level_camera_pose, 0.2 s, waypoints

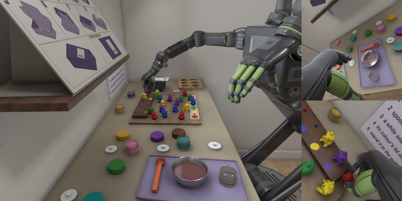R -38 413 1223, 0 100 -1, -96 -1 -29, 9, tips 15 29 124, 15 63 125, 6 43 71, -10 40 63, -21 39 57. L 248 185 478, 0 100 0, 99 0 15, 96, tips 15 12 123, 21 -106 124, 4 -106 125, -13 -107 122, -28 -104 102. Base. Camera 458, -2 37 93, 100 6 0
R491603556500600499404499471009t500500500i500500500m500500500r500500500l500500500 L562546369500600500599500515096t500500500i500500500m500500500r500500500l500500500 B500500500

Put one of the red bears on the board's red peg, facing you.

R491603556500600499404499471000t501509498i501492498m500500497r500500497l500500498 L562546370
